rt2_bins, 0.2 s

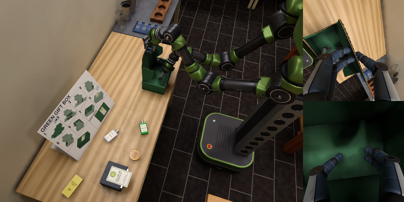R 687 -16 882, 36 -6 -93, -3 -100 5, 50, tips 0 -35 146, 12 32 147, -12 33 147. L 776 40 1154, 37 -1 -93, 83 -44 34, 1, tips 0 11 144, 12 -13 147, -12 -2 144. Base. Camera 492 935 2089, 14 -51 -85, -95 -30 3

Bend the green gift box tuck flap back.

0 128 128 128 128 128 128 121 128 129 128 128 128 128 128 127 128 128 128 128 128 128 128 255 128 128 128 128 128 128 128 128 128 128 128 128
